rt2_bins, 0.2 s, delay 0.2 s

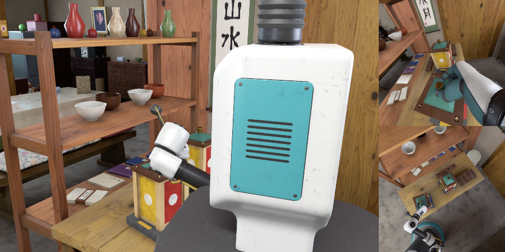R 357 -424 253, 69 -31 -65, -41 -91 0, 10, tips 16 28 125, 16 60 126, 6 45 63, -10 42 56, -22 42 51. Base. Camera -52 510 640, 31 -91 -27, -95 -33 1

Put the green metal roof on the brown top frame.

0 127 127 128 128 128 128 255 128 128 128 128 128 128 128 128 128 128 128 128 128 128 128 128 128 128
